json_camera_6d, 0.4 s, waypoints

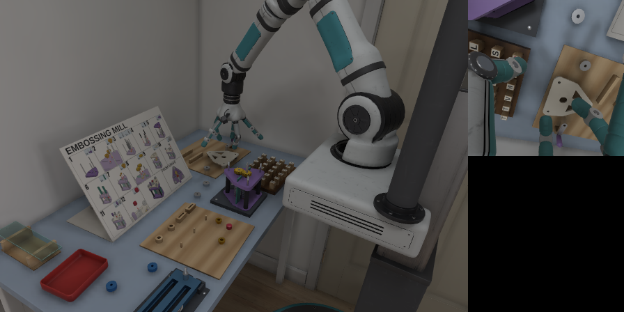R -16 -60 1236, -5 88 47, -39 -45 80, 71, tips 0 -48 147, 113 -37 129, 25 34 147, -25 34 147, -111 -36 131. Base. Camera 686, 5 -88 -46
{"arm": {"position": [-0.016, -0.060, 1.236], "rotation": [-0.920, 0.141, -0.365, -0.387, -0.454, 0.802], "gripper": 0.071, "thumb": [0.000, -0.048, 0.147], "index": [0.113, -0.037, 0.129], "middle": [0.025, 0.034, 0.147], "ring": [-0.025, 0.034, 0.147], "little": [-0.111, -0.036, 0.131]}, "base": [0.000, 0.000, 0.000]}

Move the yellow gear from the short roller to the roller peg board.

{"arm": {"position": [0.008, -0.023, 1.144], "rotation": [-0.999, -0.031, -0.042, -0.022, -0.464, 0.886], "gripper": 0.047, "thumb": [0.000, -0.033, 0.147], "index": [0.112, -0.036, 0.129], "middle": [0.018, 0.024, 0.147], "ring": [-0.018, 0.024, 0.147], "little": [-0.112, -0.037, 0.130]}, "base": [0.000, 0.000, 0.000]}
